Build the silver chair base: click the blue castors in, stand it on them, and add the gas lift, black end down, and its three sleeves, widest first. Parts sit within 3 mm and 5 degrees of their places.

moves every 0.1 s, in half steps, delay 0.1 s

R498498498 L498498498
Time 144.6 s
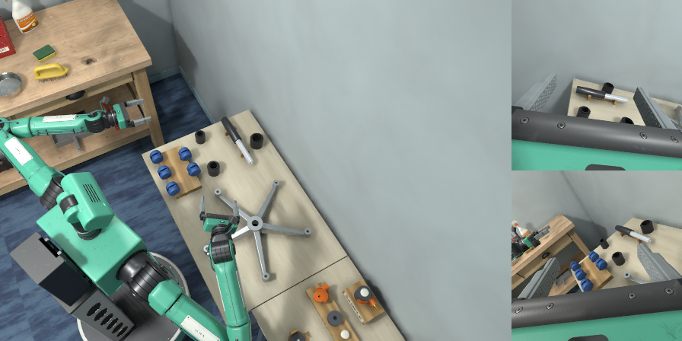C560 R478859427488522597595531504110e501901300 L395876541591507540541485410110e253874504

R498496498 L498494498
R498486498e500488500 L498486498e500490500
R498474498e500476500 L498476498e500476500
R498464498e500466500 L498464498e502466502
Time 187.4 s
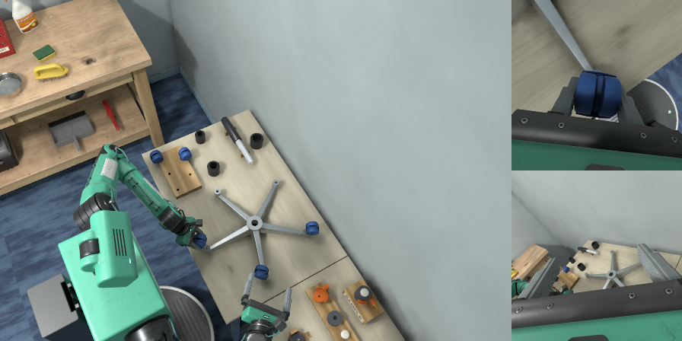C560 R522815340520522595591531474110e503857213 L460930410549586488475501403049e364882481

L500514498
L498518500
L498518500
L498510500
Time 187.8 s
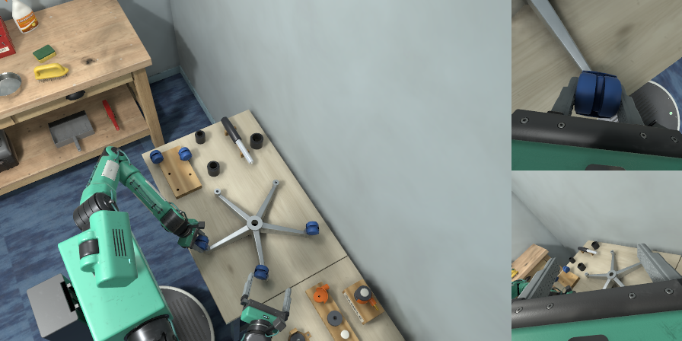C560 R521815340520522595591531474110e503857213 L461934410549586488475501403049e365884480

hold
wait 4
L496498502
hold
hold
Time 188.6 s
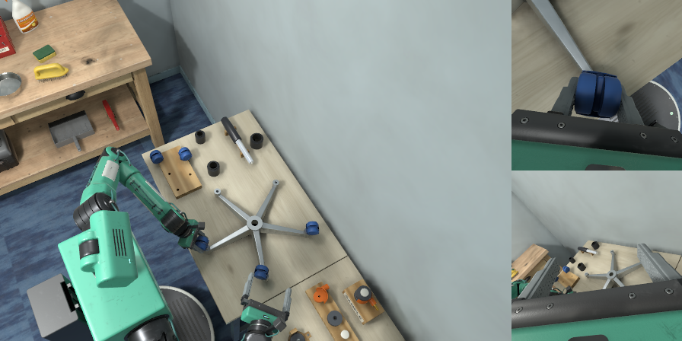C560 R521815340520522595591531474110e503857213 L461935410549586488475501403049e365884479

hold
L498500500
L498506500
L498510500
L498510500
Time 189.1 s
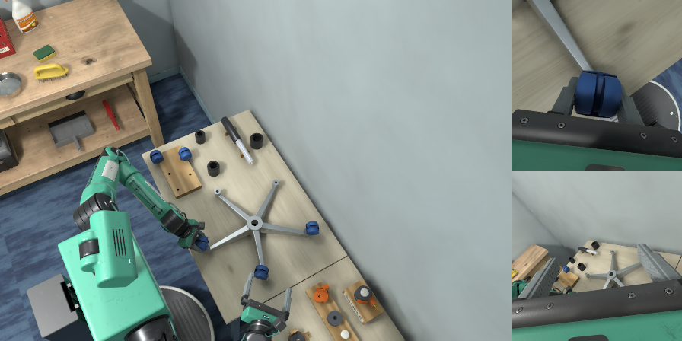C560 R521815340520522595591531474110e503857213 L460936410549586488475501403049e365884479

L498508500
L500508500
L500510500
L500510500
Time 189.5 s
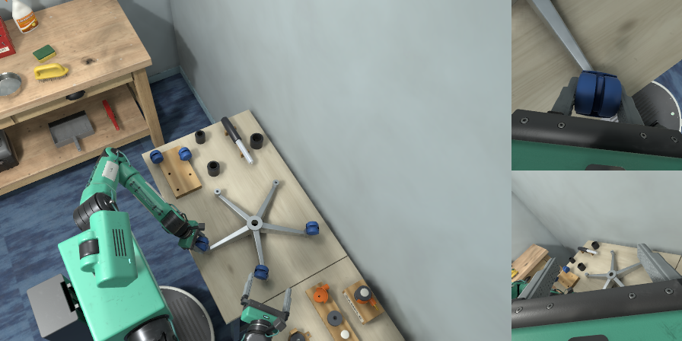C560 R521815340520522595591531474110e503857213 L461938410549586488475501403049e364885479

L500514500
L500518500
L502522500
L500526500
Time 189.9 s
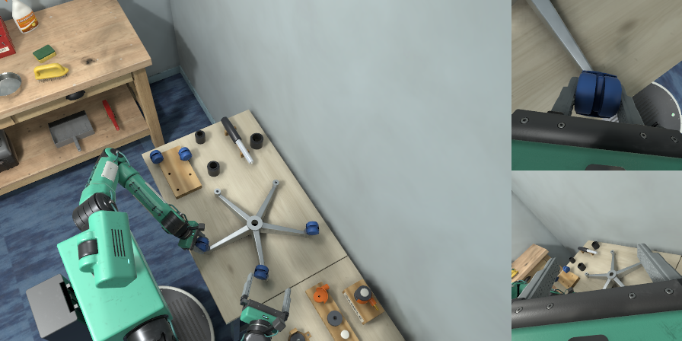C560 R521815340520522595591531474110e503857213 L461938410550586488475501403050e364885479

L500500500500500500500
L498500500502500502500
hold
hold
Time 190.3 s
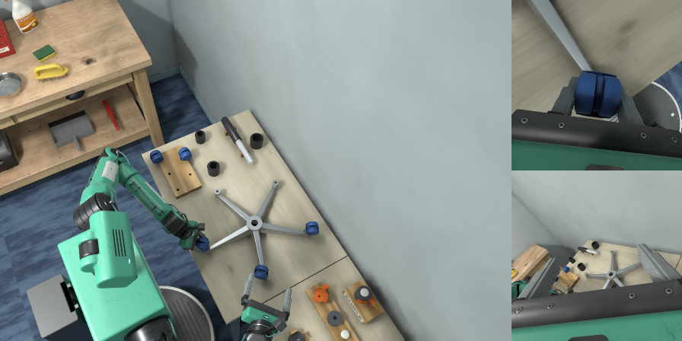C560 R522815340520522595591532474110e503857213 L461938410550586488475501403049e364885479

hold
hold
L498496500
L498494500
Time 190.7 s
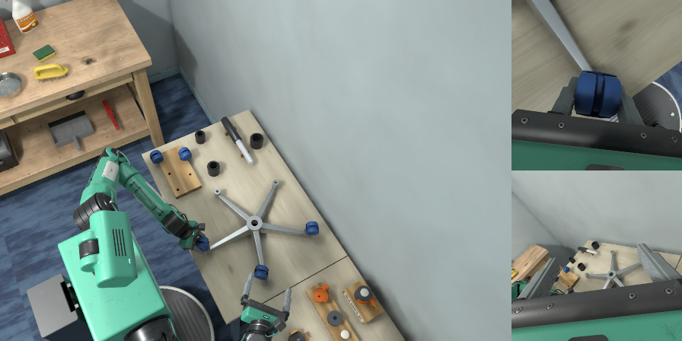C560 R521815340520522595591531474110e503857213 L461938410550586488475501403049e364885479

L498492500
L498490500
hold
hold
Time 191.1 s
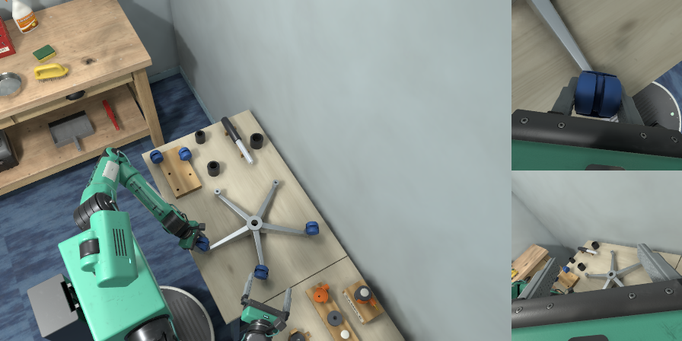C560 R521815340520522595591531474110e503857213 L461938410549586488475500403049e365885479

L496492500502500500500
hold
hold
L496498500500500498521
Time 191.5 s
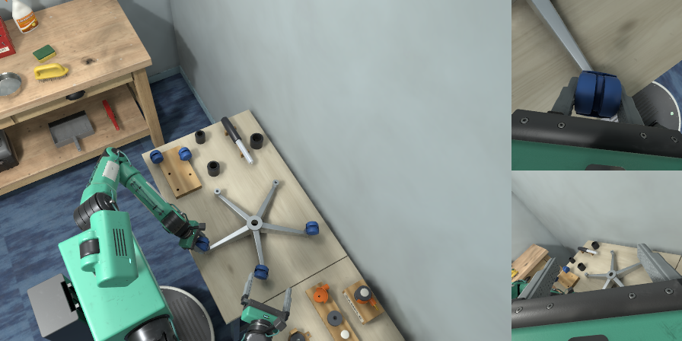C560 R521815340520522595591531474110e503857213 L461938410549586488475500403049e365885479

L496500500
hold
L498498502
L496488502
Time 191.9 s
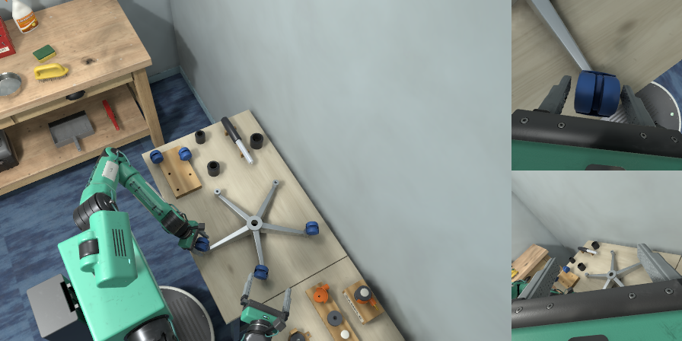C560 R521815340520522595591531474110e503857213 L461938410550586488475500403070e364885479

L492470501
L487444507
L482426519502496500505
L474436544500490498500
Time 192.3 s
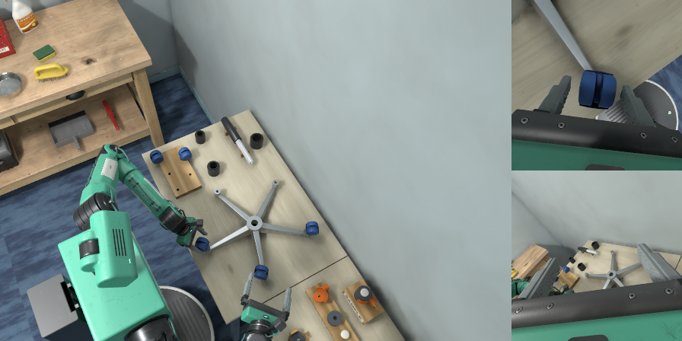C560 R521815340520522595591531474110e503857213 L459929411550586488476501403070e364882481

L472456574500486498500
L471478592500484496500
L474494598500480496500
L474500600500480496500
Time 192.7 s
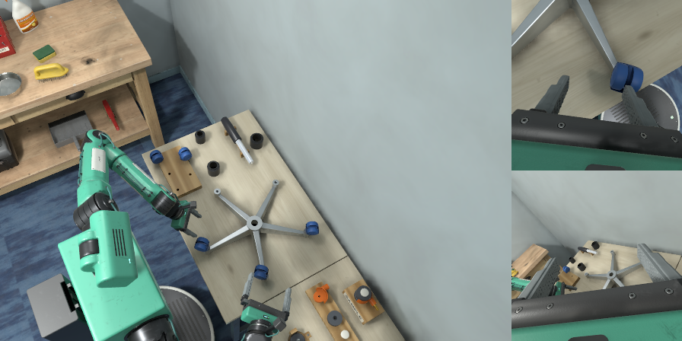C560 R521815340520522595591531474110e503857213 L453921428552585494487501401075e353865486

L474500600500480494500
L474500602500480494500
L472500600500480496500
L472500600502480496500
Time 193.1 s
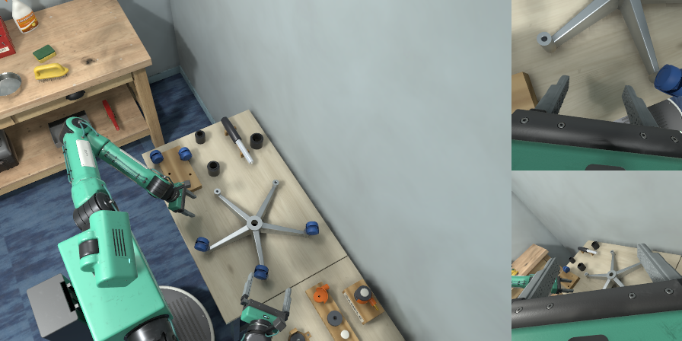C560 R521815340520522595591531474110e503857213 L448921451556583503503501400075e339846487

L474500600502480496500
L474500600500480496500
L474500600500480496500
L472500600502480496500
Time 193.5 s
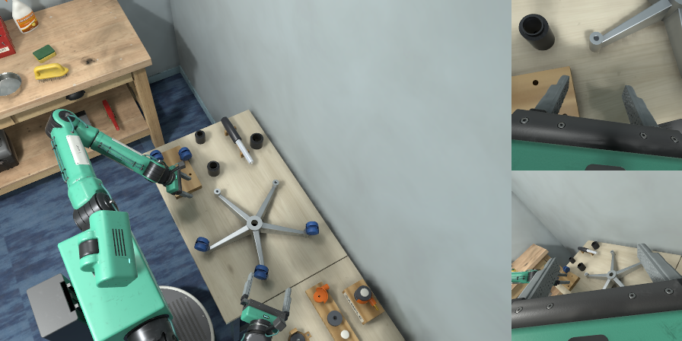C560 R521815340520522595591531474110e503857213 L442921473557581512518502402075e332832485

L472498600502480494500
L472500600500480494500
L474504598500480496500
L474510598502480496500
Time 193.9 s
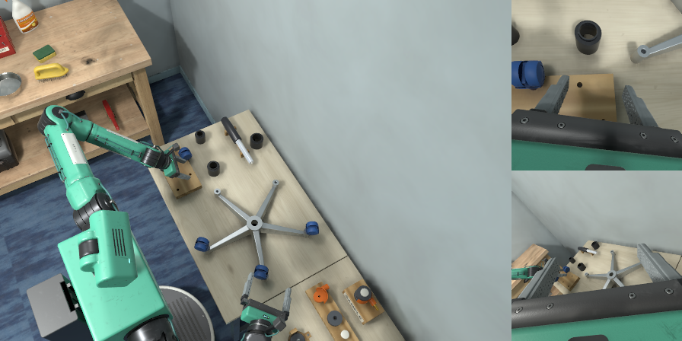C560 R521815340520522595591531474110e503857213 L436922496558579521533501406075e329824483

L472514598502480496500
L473516592500480496500
L477518584500482496500
L483514561502486498500
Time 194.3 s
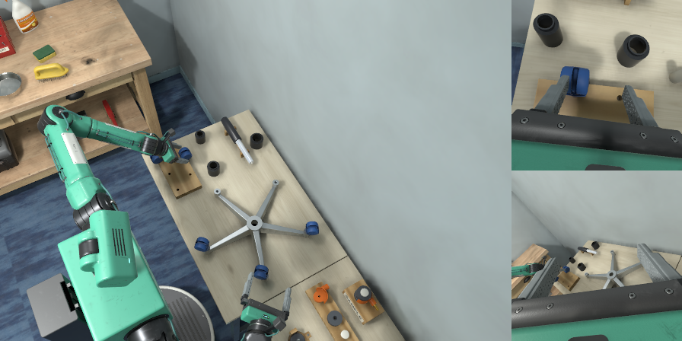C560 R521815340520522595591531474110e503857213 L430925517556577530547500412075e329824483

L489508537502492498500
L493502515
L496500502500498500500
L498498498
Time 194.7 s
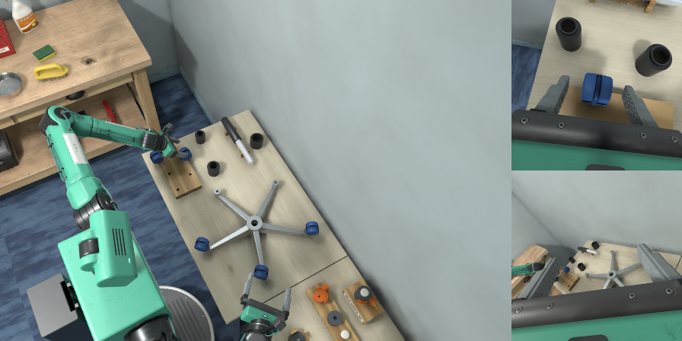C560 R521815340520522595591531474110e503857213 L428928525555577533551500414075e329826483

hold
L500500498
L502508498500502500500
L506520498
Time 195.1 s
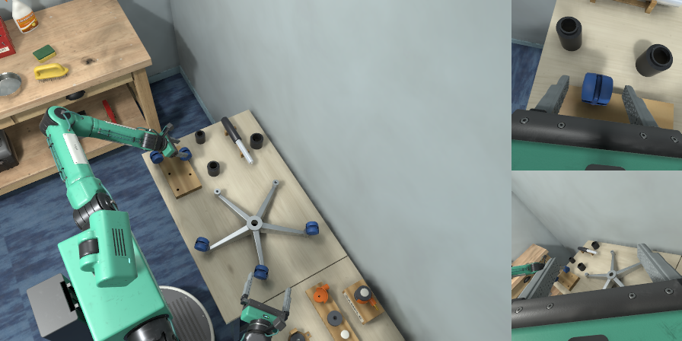C560 R521815340520522595591531474110e503857213 L428928525555577533551500414075e330826483

L512536501500502500500
L514548503500502500500
L514548503
L512538503502502500500
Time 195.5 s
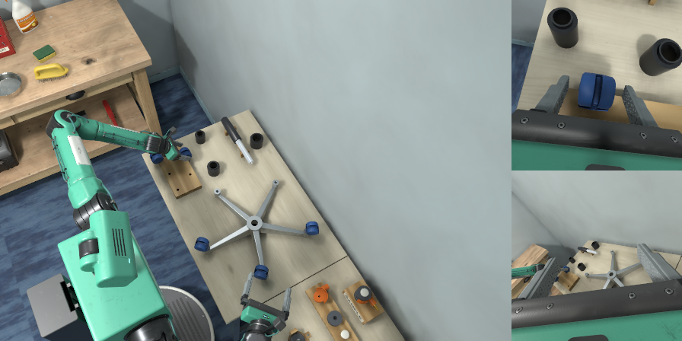C560 R521815340520522595591531474110e503857213 L431937525556577532550500413075e332833485

L508526503
L506520502
hold
hold
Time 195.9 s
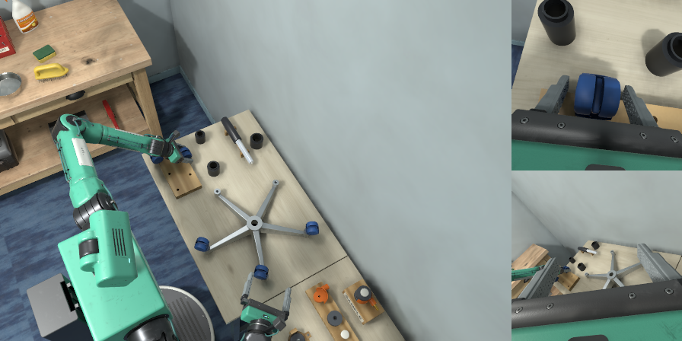C560 R521815340520522595591531474110e503857213 L433943526556577532549500413075e335841486

L498498498
L498498498500500500461
hold
hold
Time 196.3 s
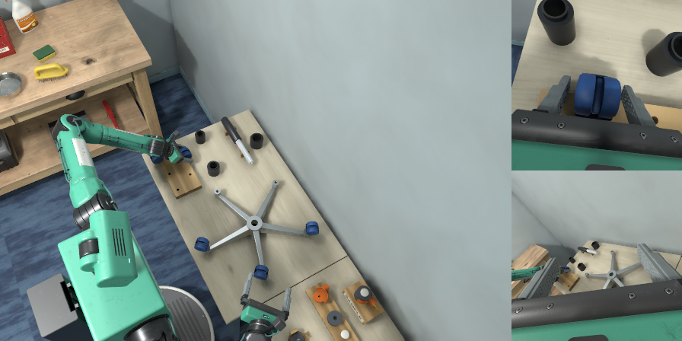C560 R521815340520522595591531474110e503857213 L433943526556577532549500413061e335841486

hold
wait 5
L498498496
hold
L498498498
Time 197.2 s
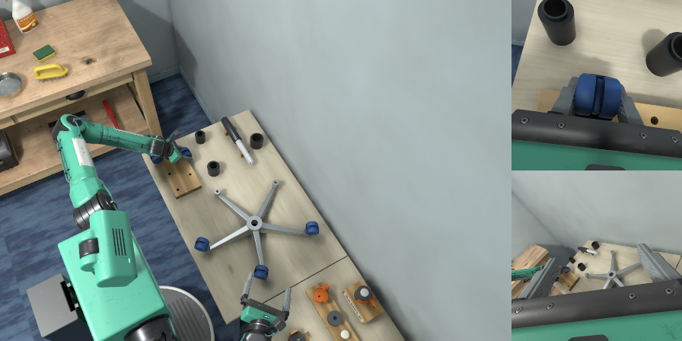C560 R521815340520522595591531474110e503857213 L433943526556577532549500413049e335841486

hold
L498496498
L498484498
L500464498
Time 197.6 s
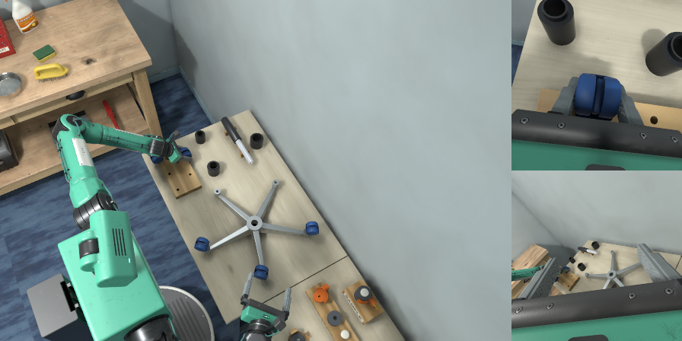C560 R521815340520522595591531474110e503857213 L433943526556577532549500413049e335841486

L506436496
L519416491500502498500
L544422479500504498500
L571442468500506498500
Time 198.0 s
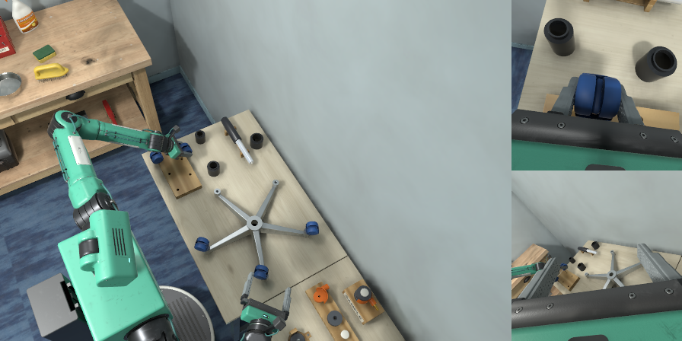C560 R521815340520522595591531474110e503857213 L435931526556576532549500413049e332834485

L589470461500506498500
L598488460500506498500
L600496458502508498500e553570514
L598496456502508498500e561566513
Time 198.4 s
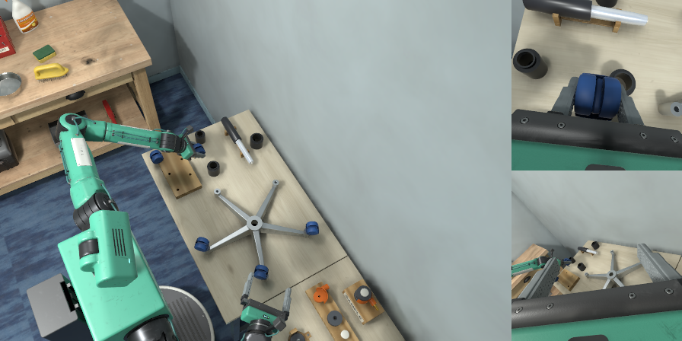C560 R521815340520522595591531474110e503857213 L454923518558576529545500411049e338843487

L596496456500508496500e567566509
L596496456500508498500e572562508
L596496458502508498500
L598498456502506498500
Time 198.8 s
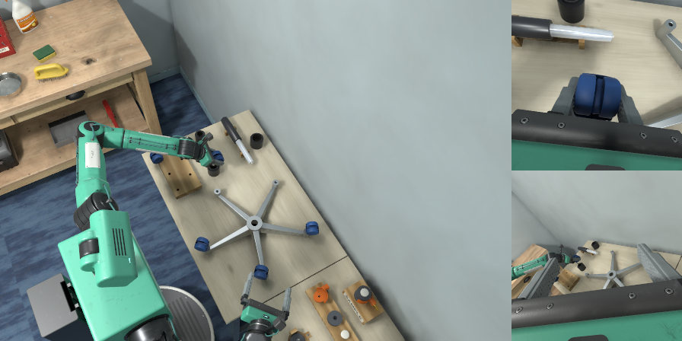C560 R521815340520522595591531474110e503857213 L476923509561575526539500408049e352857489

L596502456500506498500
L596502458500508496500
L596504458500508496500
L596506458502508498500
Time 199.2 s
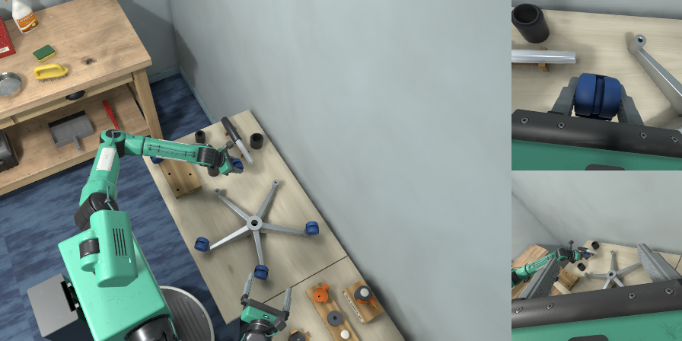C560 R521815340520522595591531474110e503857213 L498924499563574523534500406049e371868489

L592510459502506498500
L585510461500506498500
L563508471500506498500
L535504483
